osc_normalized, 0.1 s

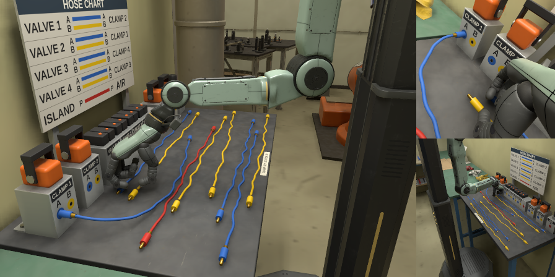R 492 192 17, -7 16 -98, 92 38 -1, 12, tips 22 35 128, 23 78 131, 8 53 89, -14 48 80. Base. Camera 154 866 462, 19 -90 -39, -98 -21 0

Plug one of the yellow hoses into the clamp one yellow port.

[-0.007, 0.011, -0.034, 0.000, 0.000, 0.000, 0.80, 0.000, 0.000, 0.000, 0.000, 0.000, 0.000, 0.000, 0.000, 0.000, 0.000, 0.000, 0.000, 0.000, 0.000, 0.000]
